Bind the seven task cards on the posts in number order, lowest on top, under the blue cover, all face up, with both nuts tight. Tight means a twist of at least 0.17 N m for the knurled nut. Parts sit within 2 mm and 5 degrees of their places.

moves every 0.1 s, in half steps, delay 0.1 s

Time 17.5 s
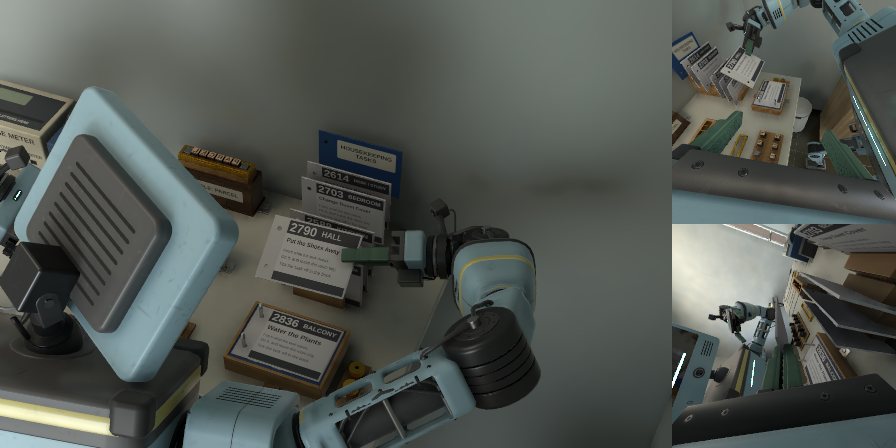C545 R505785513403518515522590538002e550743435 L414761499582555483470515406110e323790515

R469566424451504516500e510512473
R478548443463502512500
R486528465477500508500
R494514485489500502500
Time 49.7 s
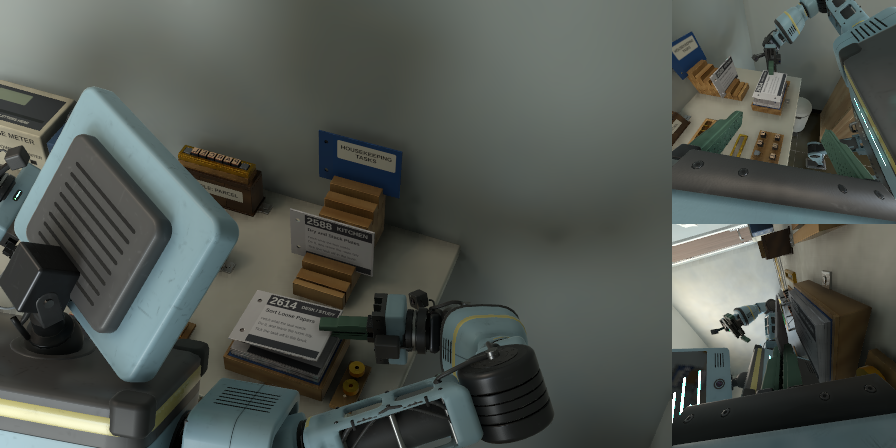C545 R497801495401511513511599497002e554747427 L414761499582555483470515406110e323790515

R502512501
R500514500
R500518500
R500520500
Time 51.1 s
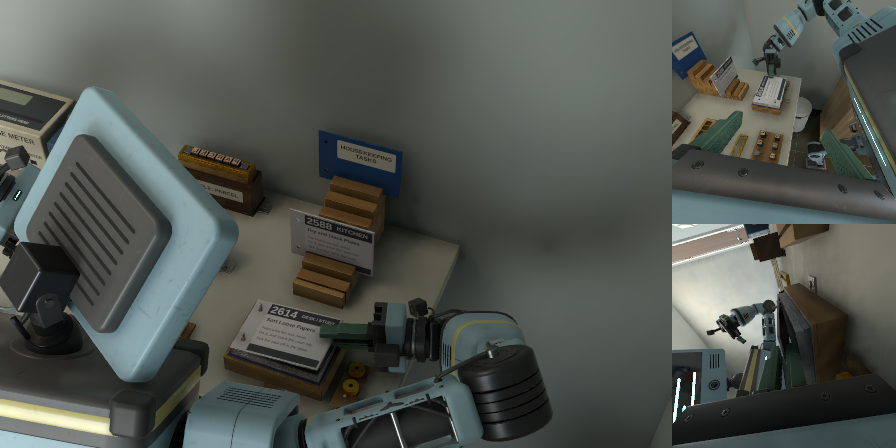C545 R498806495401511513510599497008e554750429 L414761499582555483470515406110e323790515

R535496496e501498496
R548492493
R548490493
R528494496
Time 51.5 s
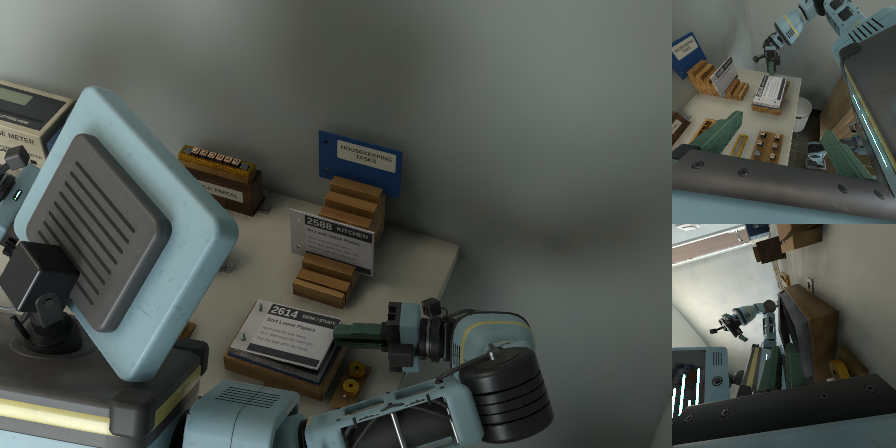C545 R504805494401511513510599497008e554749428 L414761499582555483470515406110e323790515

R508498499
hold
hold
R508492516519498494507
R518482533540498487500
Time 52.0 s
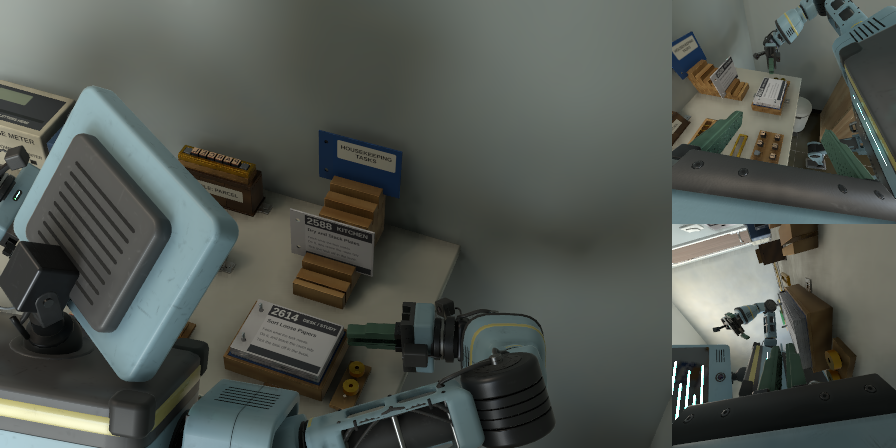C545 R508804494401511513511599498008e555750427 L414761499582555483470515406110e323790515

R522480544552498481500
R524480548557496480500
R523482550560496480500e496498519
R522484551560498480500
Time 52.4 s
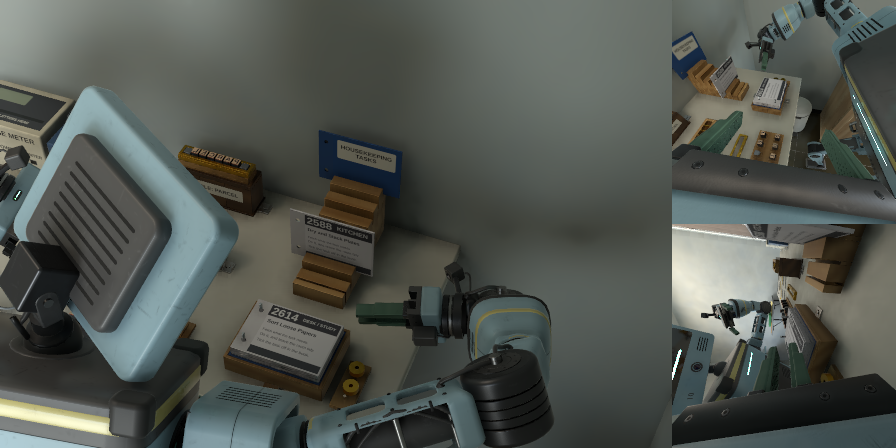C545 R513800502403518515522592532015e555751428 L414761499582555483470515406110e323790515

R520486553560498480500
R522490554560498480500
R520494553560498480500
R519494554560498480500
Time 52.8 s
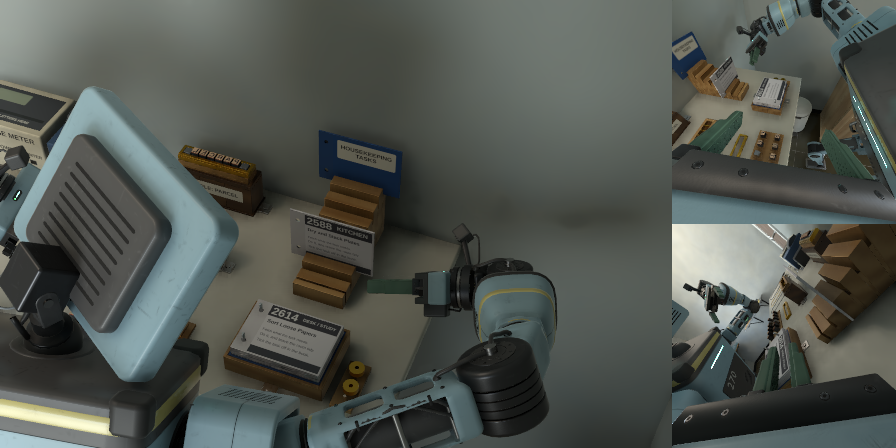C545 R518797515406525524534559573015e554752434 L414761499582555483470515406110e323790515

R518496556560498480500
R516498555559498482500
R514500548553498482500
R511498538544498485500
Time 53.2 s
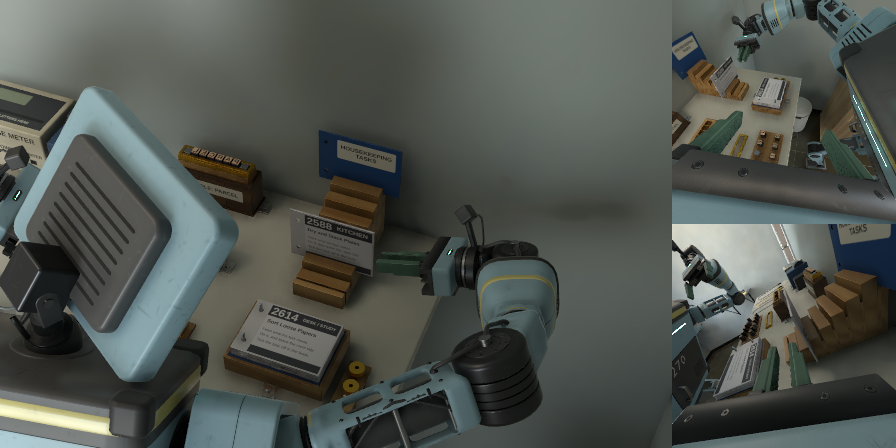C545 R522796526409526532538521590015e553754439 L414761499582555483470515406110e323790515

R506498522524498491500
hold
hold
hold
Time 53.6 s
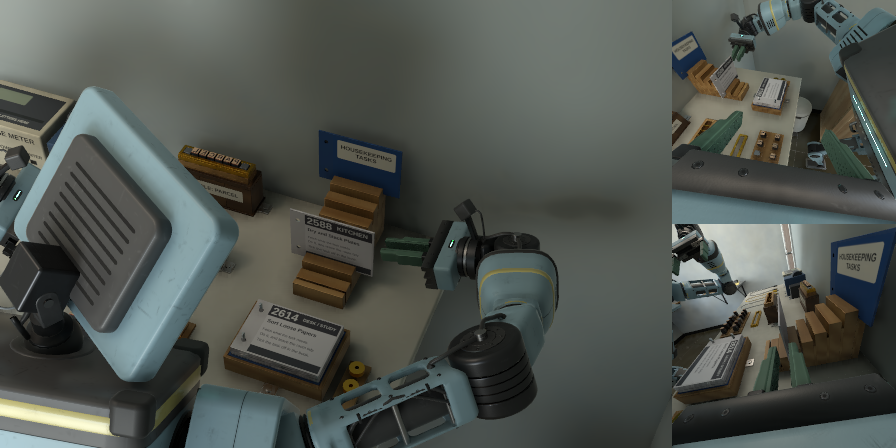C545 R523796531410526536537500593015e552756442 L414761499582555483470515406110e323790515

hold
R477508510
R456514519
R454514518
R469510512
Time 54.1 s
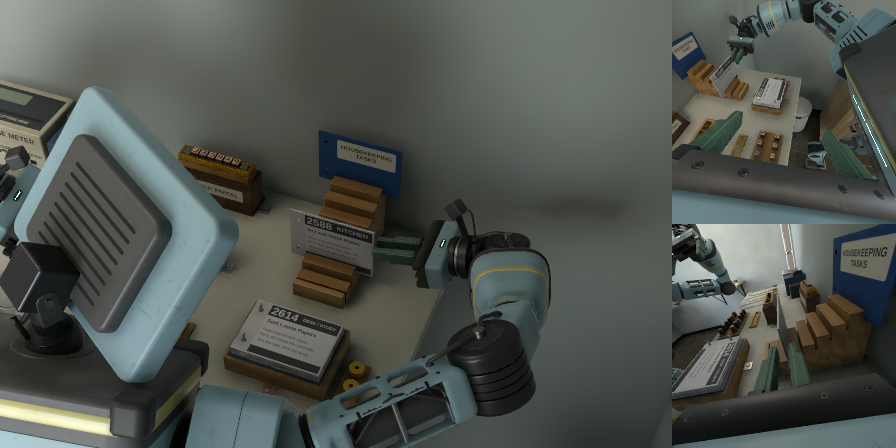C545 R518798533410526536537500593015e552755443 L414761499582555483470515406110e323790515

R484504505502502501500
hold
hold
R500500500500500500485
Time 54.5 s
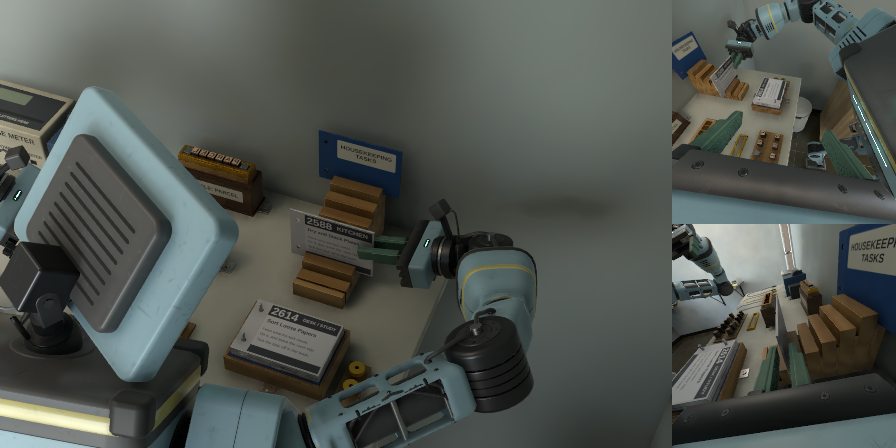C545 R514799535410526537538500593015e551756444 L414761499582555483470515406110e323790515

hold
hold
hold
hold
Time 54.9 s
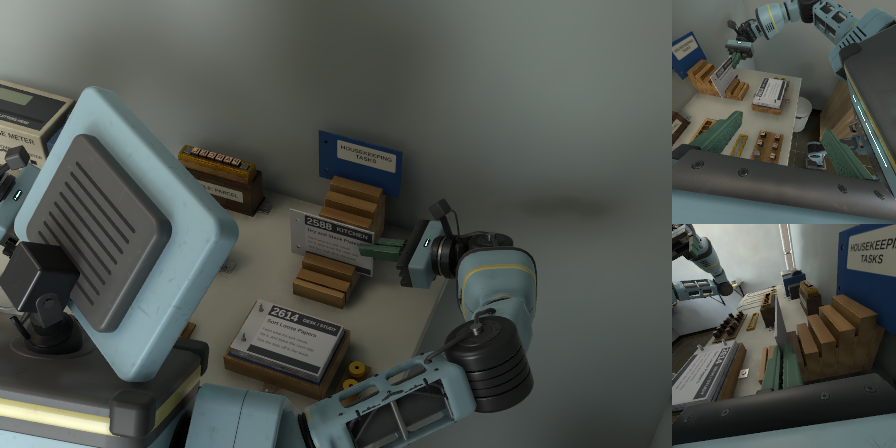C545 R514799535411526537538499593002e551756444 L414761499582555483470515406110e323790515

hold
R500478497
R500454497497498500500
R495438486486498505500
R491440476474500508500
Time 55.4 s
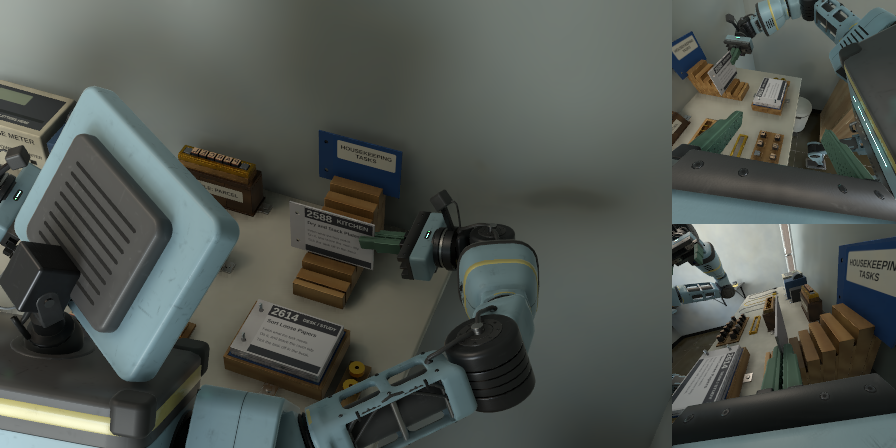C545 R514793534410526536537501593002e551754443 L414761499582555483470514406110e323790515

R486462465460502513500
R481488456451500518500e498476479
R480502450447500520500
R480506450447500518500
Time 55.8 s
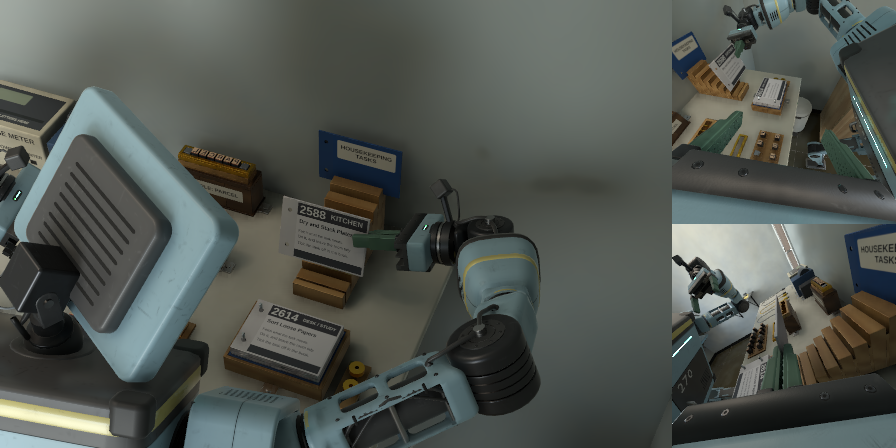C545 R510786526408526528536534587002e551748438 L414761499582555483470514406110e323791515

R480510450445502516500
R480514450444502518500
R480516450446502519500
R480520450447502518500
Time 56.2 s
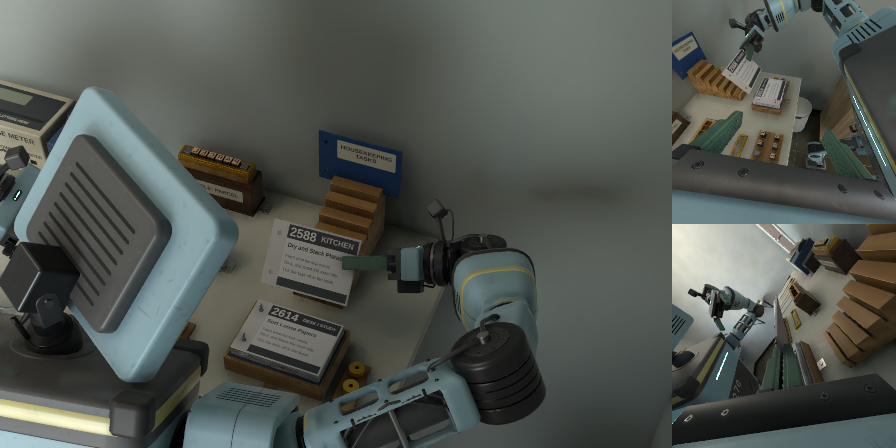C545 R505789514404522519529575560002e552746432 L414761499582555483470515406110e323790515

R478524449447502518500
R478528449447502518500
R481532448447504518500e502500487
R480536450447504518500
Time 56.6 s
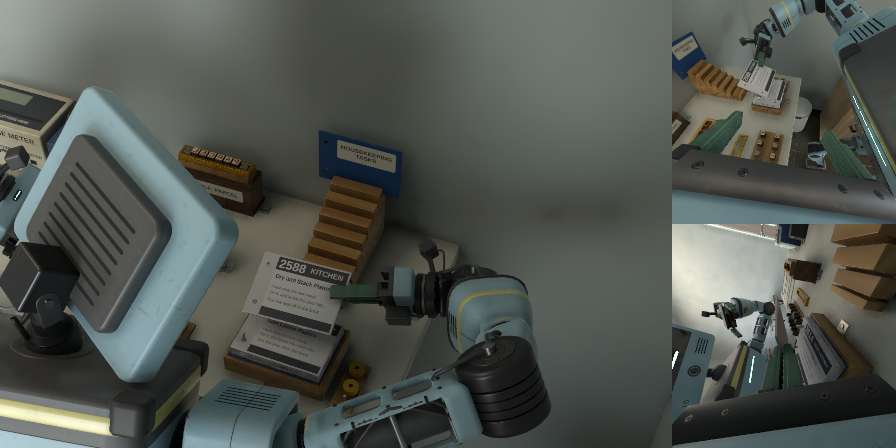C545 R501795502402515514518595524002e553746428 L414761499582555483470514406110e323791515

R482532457454504515500
R487526468464502511500
R493514482481500506500
R498506493
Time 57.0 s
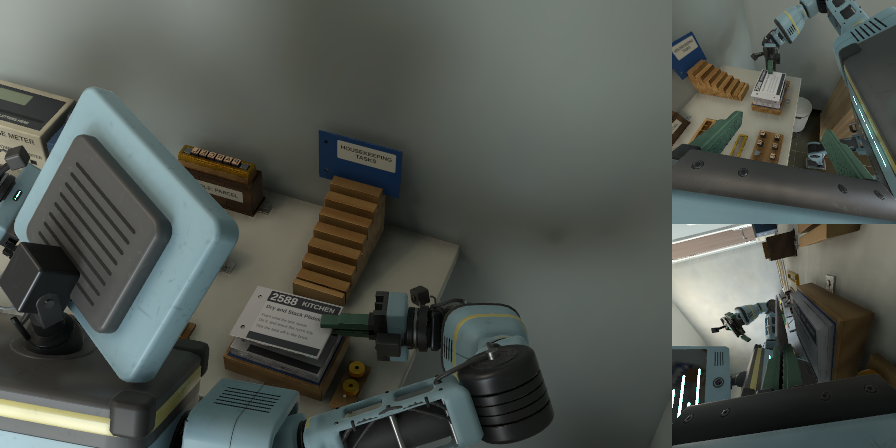C545 R498801495401510513510599497002e554747427 L414761499582555483470515406110e323791515

hold
hold
R500502500
R500506500501502498500
R502512501
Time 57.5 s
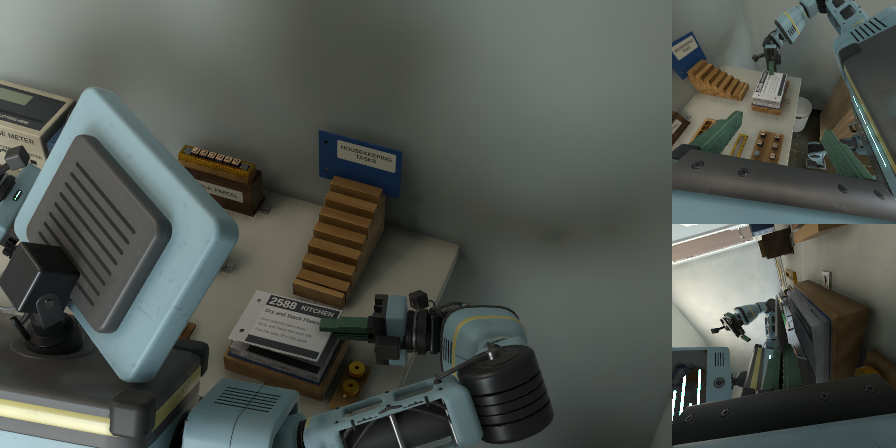C545 R498802495401511513510599497002e554747427 L414761499582555483470515406110e323790515

R500514500
R500516500
R500516500
hold
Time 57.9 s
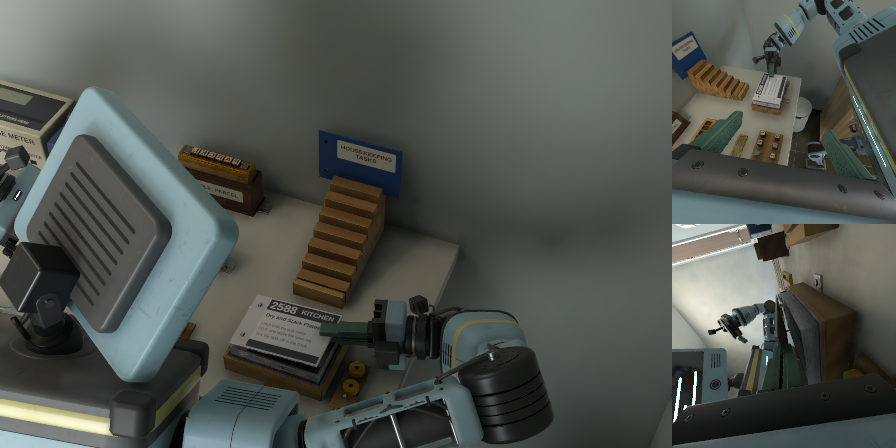C545 R498805495402511514511599498002e554749428 L414761499582555483470515406110e323790515

hold
hold
R502500501
hold
hold
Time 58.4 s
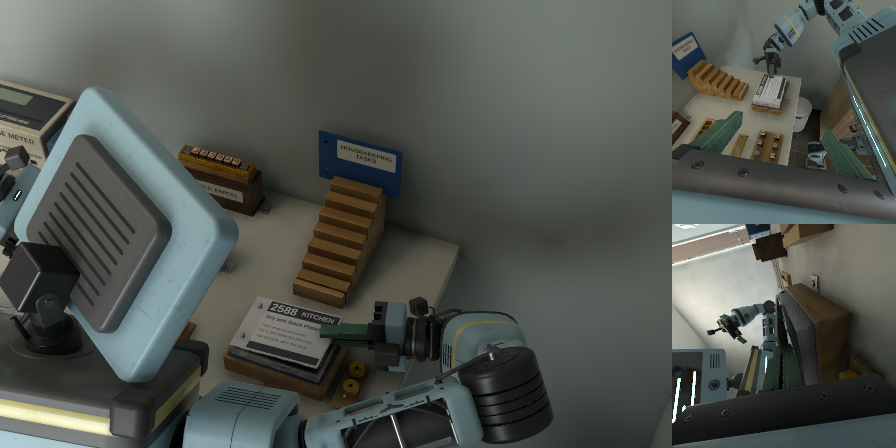C545 R498805495402511514511599498002e554749428 L414761499582555483470515406110e323790515

R500500500500500500510
R500500500500500500507
hold
hold
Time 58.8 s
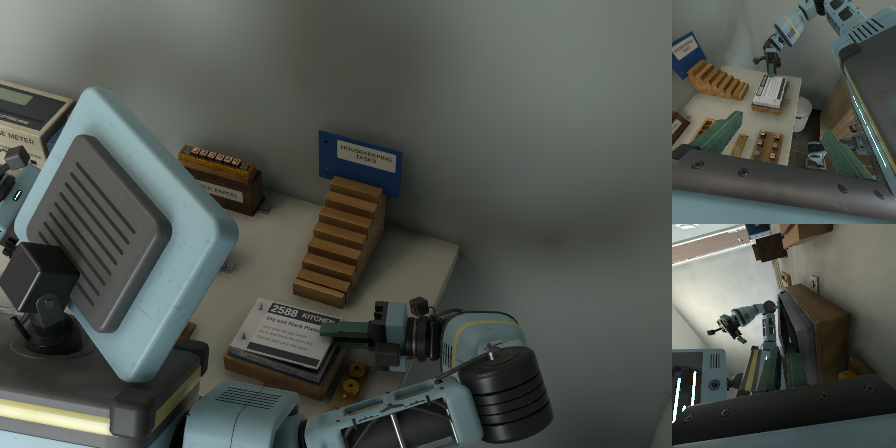C545 R498805495402511514511599498010e554749428 L414761499582555483470515406110e323790515

R503500500
R517498498
R535496496
R546492495e502498491
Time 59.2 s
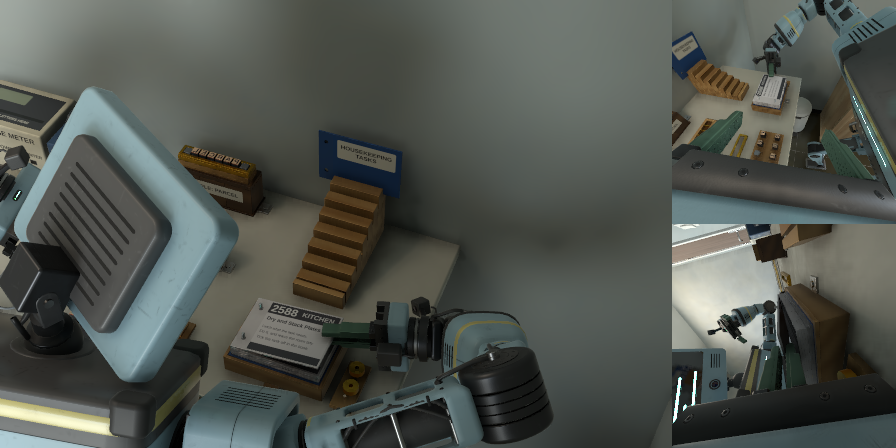C545 R500805494402511514511599498008e554750427 L414761499582555483470515406110e323791515

R546490492e500496493
R528492496e500498493
hold
R500500500
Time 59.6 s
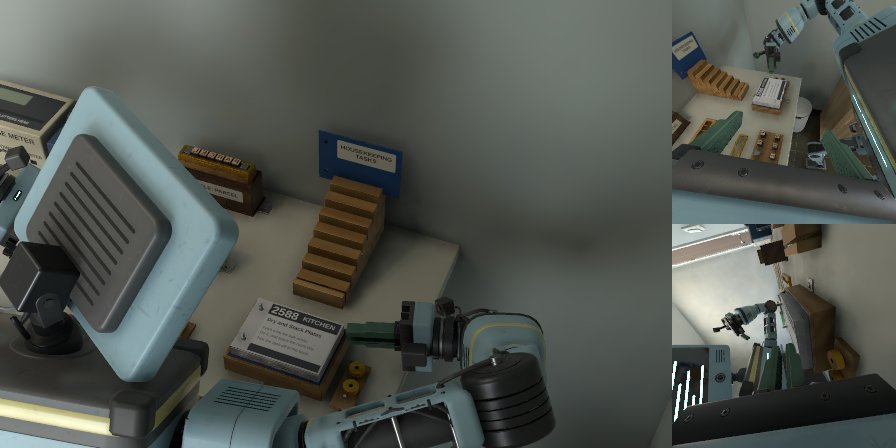C545 R508804493402511514511599497008e555749426 L414761499582555483470515406110e323791515

hold
R502498504500502500500
R511484518500510500500
R521468538500518503500
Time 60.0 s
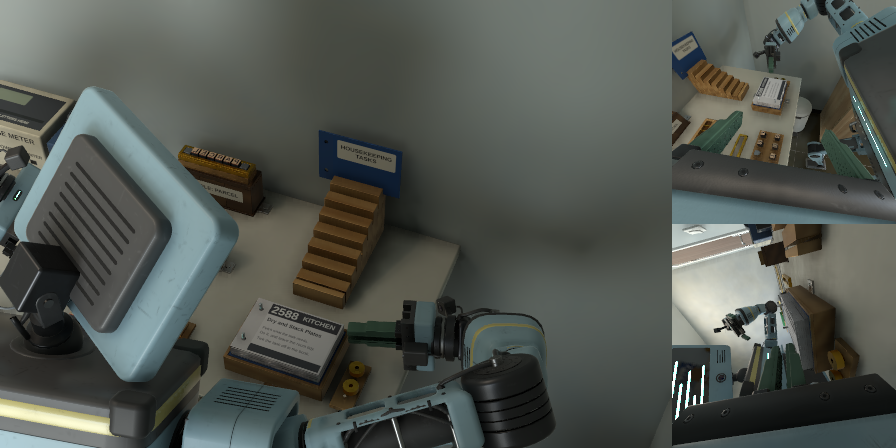C545 R509803494402511515511599497008e555749426 L414761499582555483470515406110e323790515

R536450565502530504500
R547438588503542502500e498488486
R548440606505550504500e498490493
R545452616504554505540e498496506
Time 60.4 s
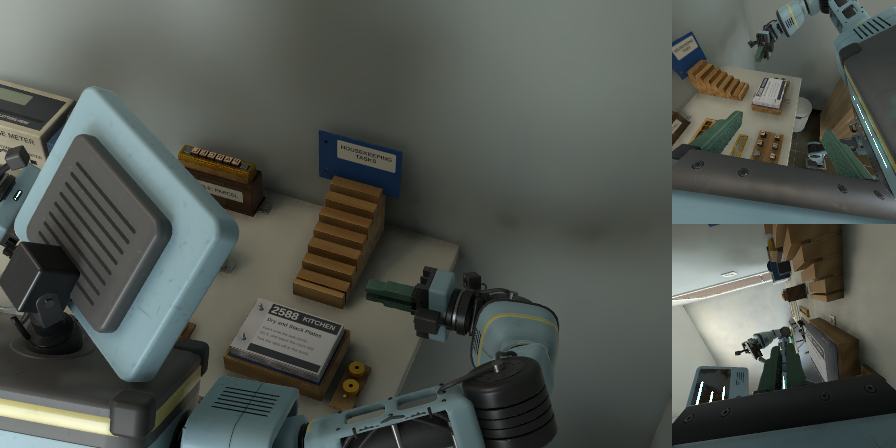C545 R517791510409508540508600497008e555748423 L414761499582555483470515406110e323790515

R542470624504558505540e498500516
R540482630504560505540
R536490629504560505540
R533494622505556504540
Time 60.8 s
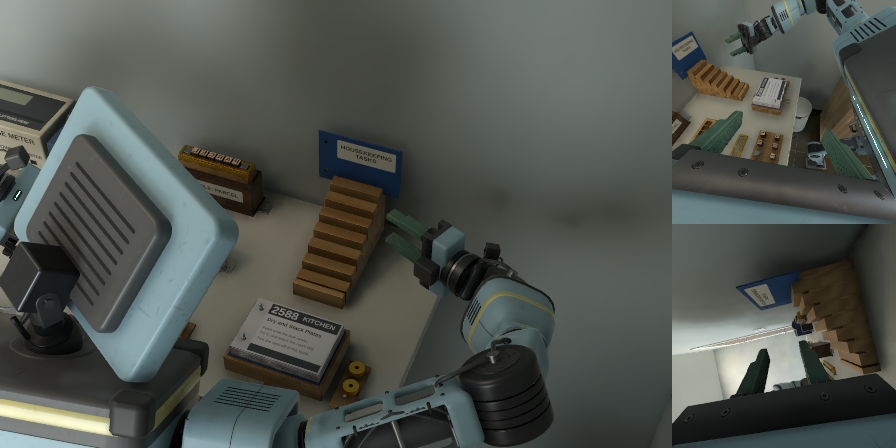C545 R526785537433503574502600498049e554748427 L414761499582555483470515406110e323790515

R526498595503544502540
R519500564500532503540
R510500533
R503502510500506500500
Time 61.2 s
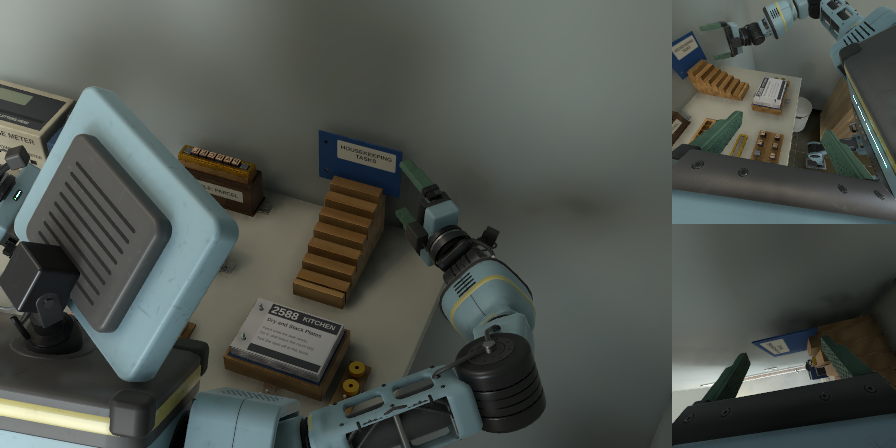C545 R531784555457500590500600500106e554752435 L414761499582555483470515406110e323790515

hold
hold
hold
hold
R491500516
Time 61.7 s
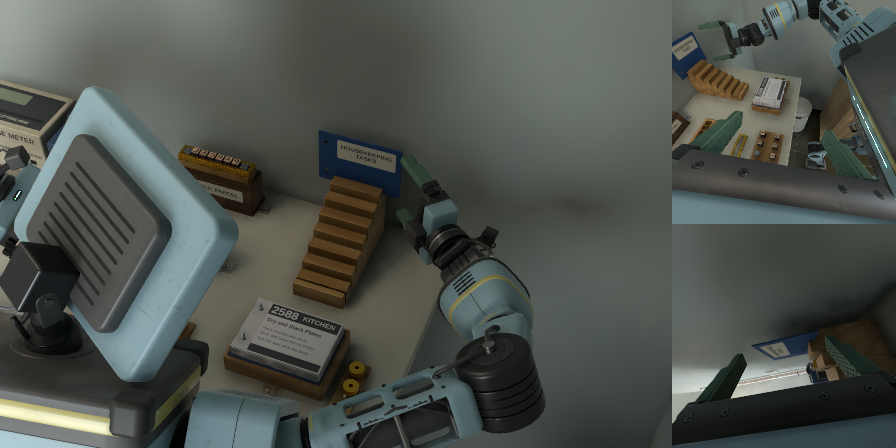C545 R531784556458500591500600500110e554753435 L414761499582555483470515406110e323790515

R483502530
R484500531
R490500523
R491500518
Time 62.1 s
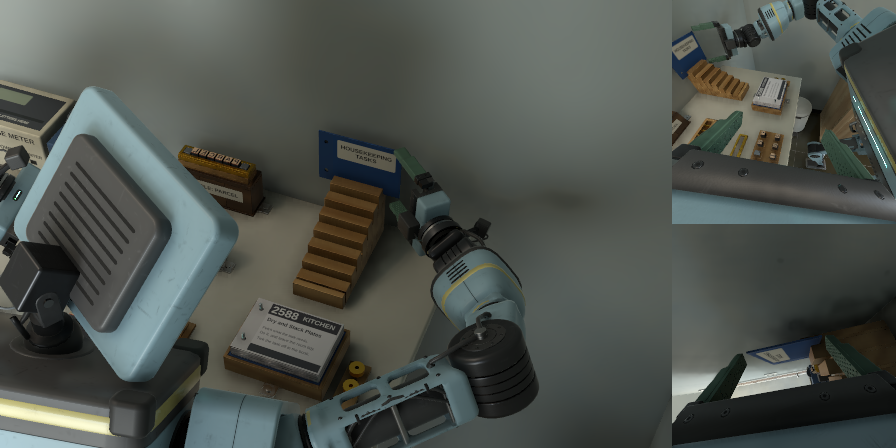C545 R529784561458500591500600500110e552753440 L414761499582555483470514406110e323790515

R492500517
R494500511
hold
hold
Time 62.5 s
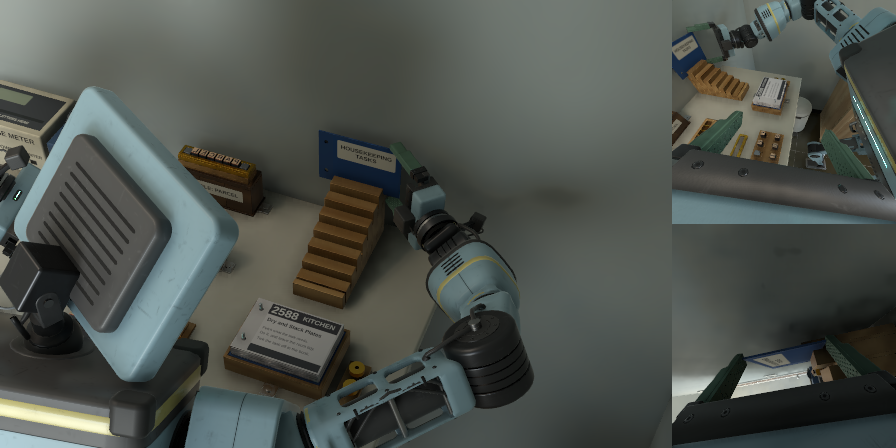C545 R527784564458500591500600500110e551752444 L414761499582555483470515406110e323790515

R501500498500500500486
hold
hold
hold
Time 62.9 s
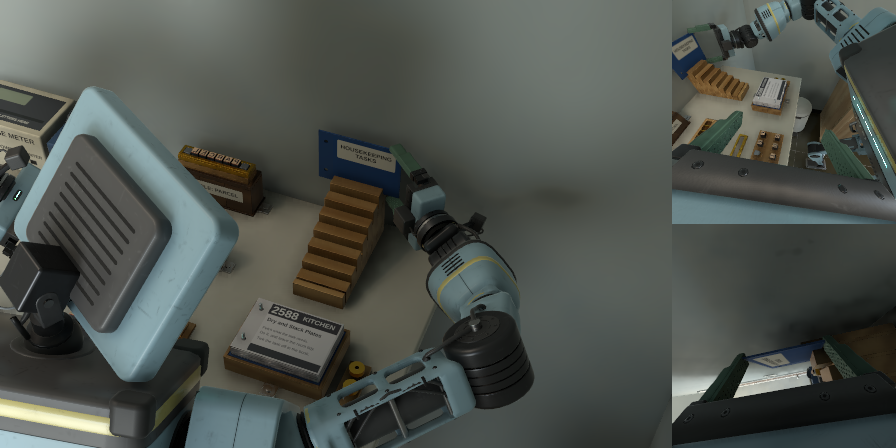C545 R527784564458500591500600500104e551752443 L414761499582555483470515406110e323790515

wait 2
R500476500
R498454496497500500500
R490450477485500506500
R480460453470498513500e492432451
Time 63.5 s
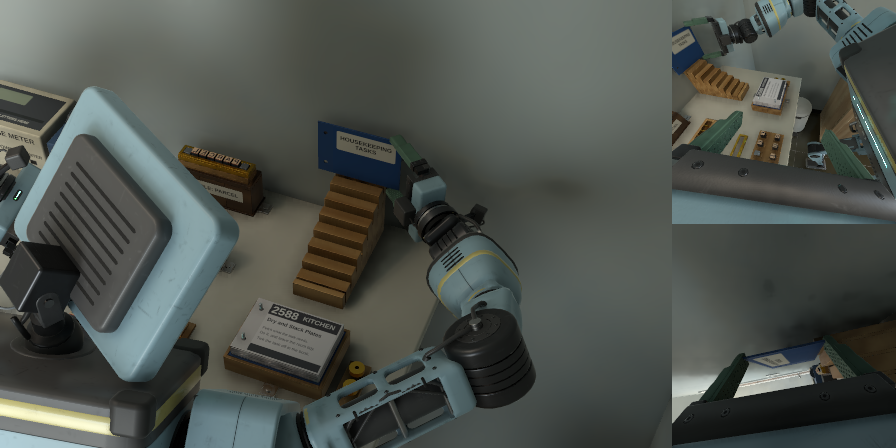C545 R527778563458502591499600498104e551750442 L414761499582555483470514406110e323790515

R473486430457498518500e481414446
R468512416448500519500e466400449
R469526412444500521500
R468528409443500522500
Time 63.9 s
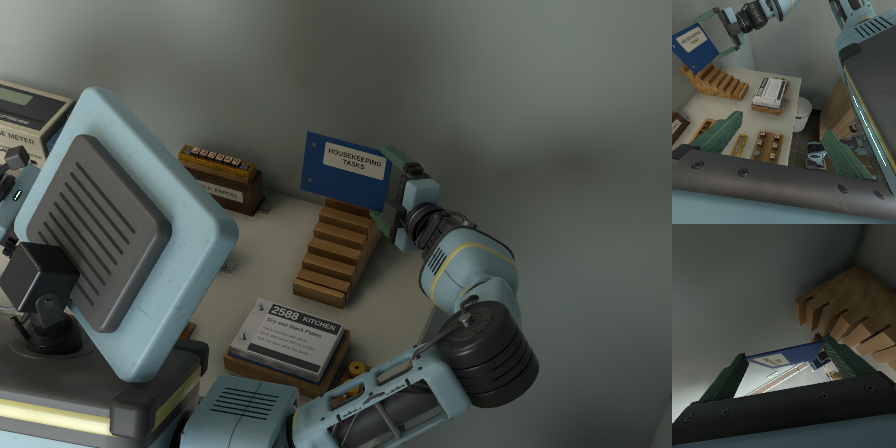C545 R520776547456525586486593466104e547733431 L414761499582555483470514406110e323791515

R467530408443500522500e435412476
R465532406444500521500e445434476
R464538405443500520500e449446482
R460540403443500520500e454456488
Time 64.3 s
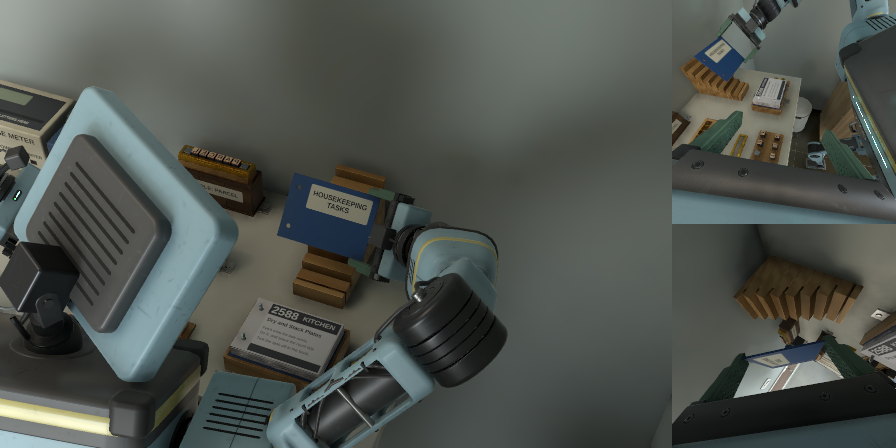C545 R512784524449553568471564429104e532711423 L414761499582555483470515406110e323791515

R458546403441500518500e463466492
R458550403442500517500e472478497
R458552403442500517500e483488500
R460550407445500516500e493494502
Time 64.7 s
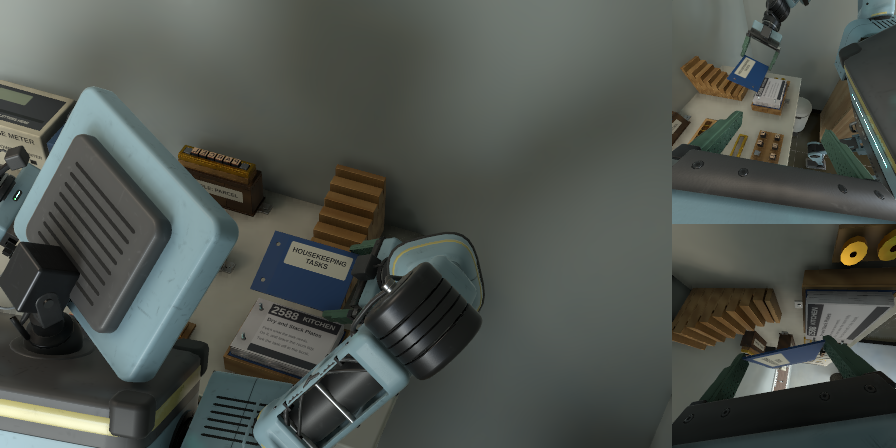C545 R504792506443568546464530412104e526706421 L414761499582555483470514406110e323791515

R466540425456500512500e500500503
R477528448470500507500e505504504
R488514473485498504500e503502502
Re500502503
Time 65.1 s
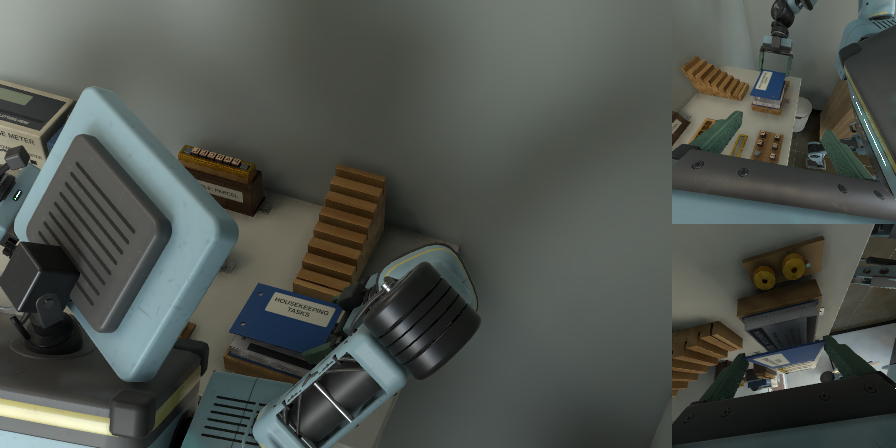C545 R498800492438574527462501407104e526706421 L414761499582555483470515406110e323790515

R500500500499500502500
hold
R500500500500500500500
R501506498e507504500
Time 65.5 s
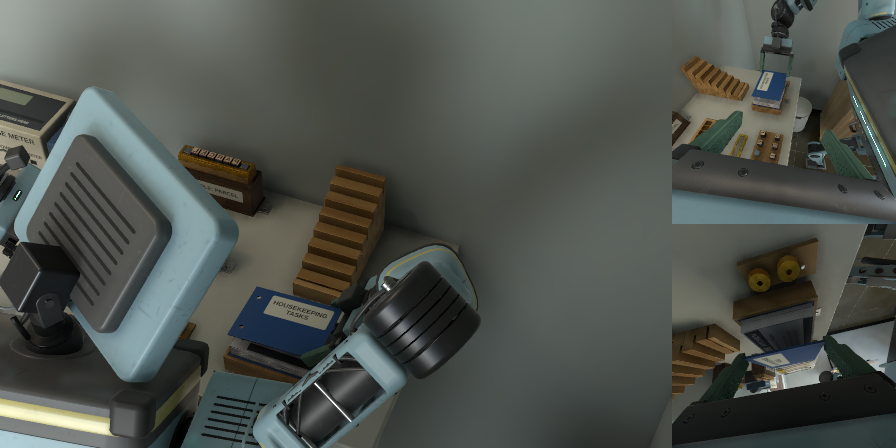C545 R498800492437574525462500407104e526706422 L414761499582555483470515406110e323790515

R503512500500500497500e516510499
R503516500e518514499
R500516500e517516500
R500518500e517518500
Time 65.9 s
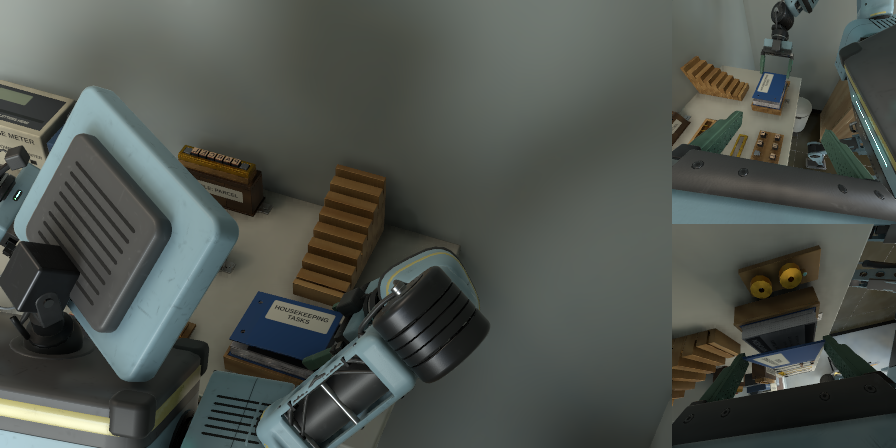C545 R498803491438574525462500407104e530709421 L414761499582555483470515406110e323790515

R500516500e517516500
R500510500
hold
hold
